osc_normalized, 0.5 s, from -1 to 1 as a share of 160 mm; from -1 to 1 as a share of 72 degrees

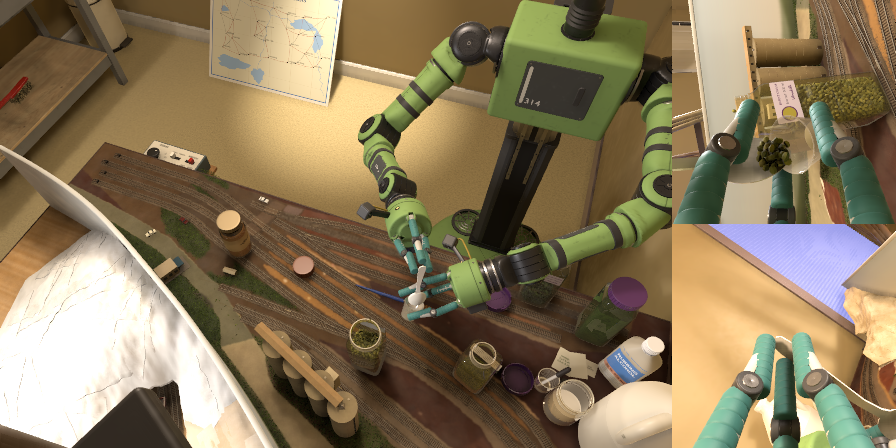R 671 -146 301, 83 45 33, 56 -70 -44, 15. L 687 -150 168, 51 -79 -33, -60 -5 -80, 41. Camera 1095 -78 1069, -49 -26 -83, -39 92 -6

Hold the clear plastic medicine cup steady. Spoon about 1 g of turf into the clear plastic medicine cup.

[-0.091, -0.053, -0.029, 0.056, -0.106, -0.003, 0.76, 0.000, 0.000, 0.000, 0.000, 0.000, 0.000, 0.23]
